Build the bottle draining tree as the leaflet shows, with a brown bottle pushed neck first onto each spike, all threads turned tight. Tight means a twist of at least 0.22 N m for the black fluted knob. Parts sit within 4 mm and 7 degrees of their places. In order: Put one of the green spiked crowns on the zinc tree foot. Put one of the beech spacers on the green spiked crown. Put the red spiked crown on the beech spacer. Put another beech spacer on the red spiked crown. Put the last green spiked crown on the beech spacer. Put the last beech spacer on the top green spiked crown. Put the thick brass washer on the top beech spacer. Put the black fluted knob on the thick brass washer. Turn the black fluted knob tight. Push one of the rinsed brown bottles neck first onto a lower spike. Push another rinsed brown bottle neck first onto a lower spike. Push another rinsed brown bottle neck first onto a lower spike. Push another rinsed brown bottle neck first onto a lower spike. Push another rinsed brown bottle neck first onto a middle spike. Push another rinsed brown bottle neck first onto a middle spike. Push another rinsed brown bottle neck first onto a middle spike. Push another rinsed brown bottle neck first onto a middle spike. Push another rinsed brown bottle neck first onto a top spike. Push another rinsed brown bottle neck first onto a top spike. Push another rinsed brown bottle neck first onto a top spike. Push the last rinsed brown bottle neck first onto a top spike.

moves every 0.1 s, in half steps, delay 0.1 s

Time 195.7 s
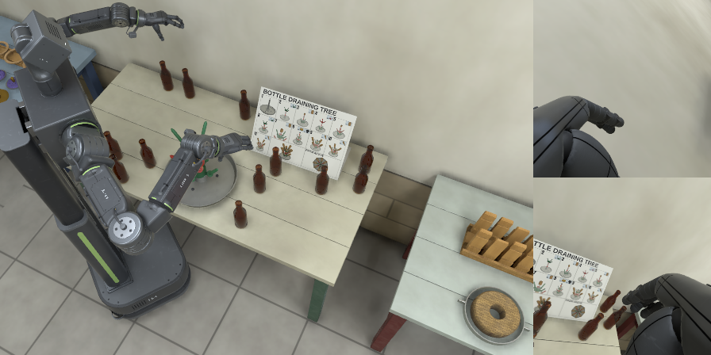C557 R469803470508597523580480556081t513490603i518589604m503590605r489590602l476588586e408777383 L402813620548587512416550480081t513511603i520412605m506410605r492466555l482467550e288802607

R501552622582474507500
R498556610580482514500e552484538 Le500496500
R504554585570494518500e553498543 Le499496498
R504552566562500520500
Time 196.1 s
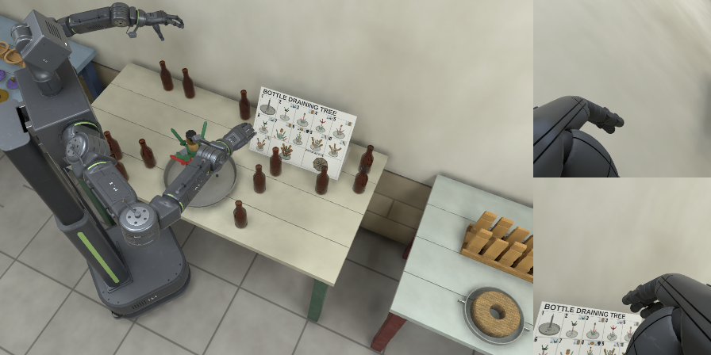C557 R470810490499579562574459554081t513489603i518589604m503590605r489590602l476588586e414774387 L402813620548587512416550480081t513511603i520412605m506410605r492466555l482467550e287802607

R510562553563506525500e550538546 Le503498501
R517580546567512529500
R527610528571522534500
R536634508570532536500
